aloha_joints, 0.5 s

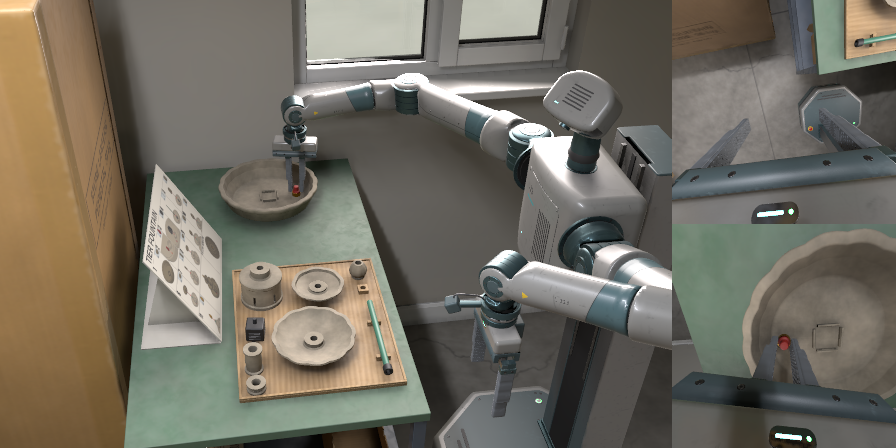R joints 88 63 -96 65 -88 82 -77, 631 -624 44, 0 0 -100, 98 -18 0, 23. L joints 0 116 11 139 116 -77 49, 345 392 233, 0 0 -100, 0 -100 0, 128. Torso joints 643. Base. Camera 757 1366 1321, -10 -81 -58, -99 12 0
[-0.006, 2.032, 0.194, 2.423, 2.016, -1.343, 0.848, 1.00, 1.529, 1.096, -1.670, 1.138, -1.532, 1.436, -1.344, 0.18, 0.643, 0.000, 0.000, 0.000]

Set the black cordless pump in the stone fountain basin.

[0.006, 2.029, 0.190, 2.427, 2.017, -1.348, 0.850, 1.00, 1.546, 1.102, -1.665, 1.154, -1.533, 1.458, -1.334, 0.32, 0.643, 0.000, 0.000, 0.000]
